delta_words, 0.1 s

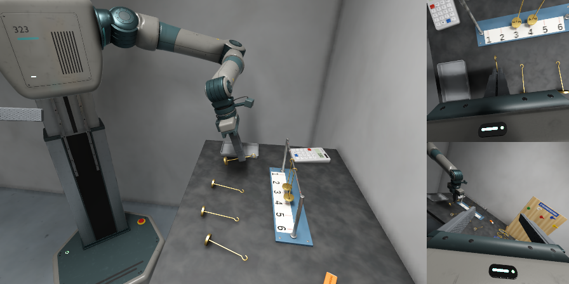R -344 152 384, 99 7 9, 11 -40 -91, 128. L 101 457 736, 33 94 -4, -16 2 -99, 2. Camera 541, 0 47 88, 100 0 0

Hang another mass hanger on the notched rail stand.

R right 0 tipaway 0 L right 15 up 20 away 1 tipnear 2 tipright 12 close 2
